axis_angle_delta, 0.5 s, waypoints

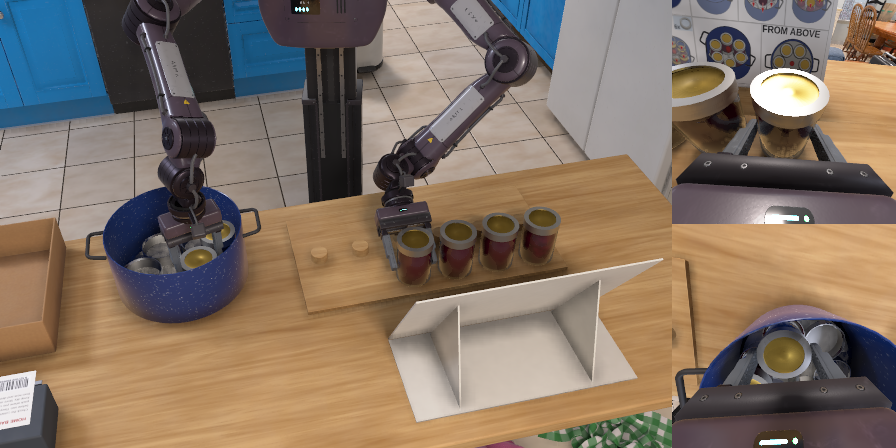R 624 -221 109, 0 0 -100, 51 -86 0, 74. L 554 208 48, 86 24 -44, 26 -96 0, 75. Base. Camera 1666 139 1115, -75 -6 -66, -6 100 -3

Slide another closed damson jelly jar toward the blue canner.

right position: -0.1 0.1 0.8; rotation: -0.02 0.47 -0.88 0.1; gripper: 7.8
left position: 0.1 -0.9 0.2; rotation: -0.14 0.24 -0.96 0.2; gripper: 5.5
base: 0.0 0.0 0.0
